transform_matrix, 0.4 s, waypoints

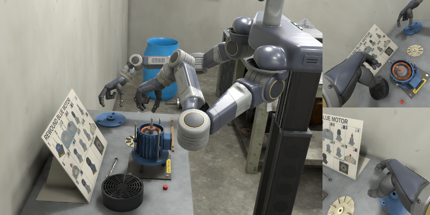R 630 -290 143, -5 53 -84, 100 9 -1, 68, tips 15 5 124, 23 88 125, 6 88 125, -10 40 66, -21 39 60. L 448 57 299, 3 0 -100, -94 34 -2, 26, tips 15 -27 124, 24 -67 125, 7 -67 125, -10 -40 66, -21 -39 59. Base. Camera 413 1313 898, -1 -90 -43, -100 -2 5
right matrix: -0.075 0.996 -0.054 0.630 0.841 0.093 0.532 -0.290 0.535 -0.006 -0.845 0.143; gripper: 0.068; thumb: 0.015 0.005 0.124; index: 0.023 0.088 0.125; middle: 0.006 0.088 0.125; ring: -0.010 0.040 0.066; little: -0.021 0.039 0.060
left matrix: -0.336 -0.941 0.026 0.448 -0.942 0.336 0.000 0.057 -0.009 -0.025 -1.000 0.299; gripper: 0.026; thumb: 0.015 -0.027 0.124; index: 0.024 -0.067 0.125; middle: 0.007 -0.067 0.125; ring: -0.010 -0.040 0.066; little: -0.021 -0.039 0.059
base: 0.000 0.000 0.000

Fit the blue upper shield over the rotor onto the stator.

right matrix: -0.006 1.000 -0.005 0.648 0.995 0.007 0.095 -0.382 0.095 -0.005 -0.995 0.087; ring: -0.010 0.041 0.066
left matrix: -0.337 -0.941 0.026 0.448 -0.941 0.338 0.002 0.056 -0.011 -0.024 -1.000 0.299
